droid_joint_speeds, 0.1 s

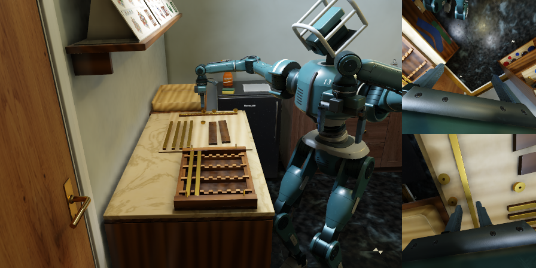R joints 85 115 -94 65 96 -83 -11, 112 -763 80, 0 0 -100, 63 77 0, 32. L joints 122 57 -94 102 -68 108 -132, 411 281 300, -1 0 -100, 0 100 0, 110. Torso joints 378. Base. Camera 1290 759 708, -56 -73 -39, -78 62 -4

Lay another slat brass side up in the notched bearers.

[0.10, 0.28, -0.51, 0.39, 0.05, 0.44, 0.08, 0.76, 0.00, 0.00, 0.00, 0.00, 0.00, 0.00, 0.00, 0.00, 0.000, 0.000, 0.000, 0.00]
